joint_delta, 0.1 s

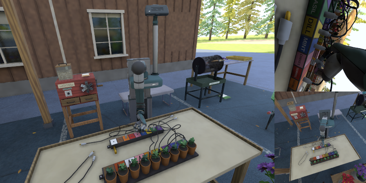R joints 11 72 128 -89 -73, 501 -113 69, 56 -69 -46, 78 63 0, 1, tips 18 35 107, 18 57 109, 7 46 62. Torso joints 792. Base. Camera 1317 -181 712, -93 10 -37, 13 99 -5

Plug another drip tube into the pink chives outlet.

R502502498501496499t502522485i505479484m500500500 B500500500
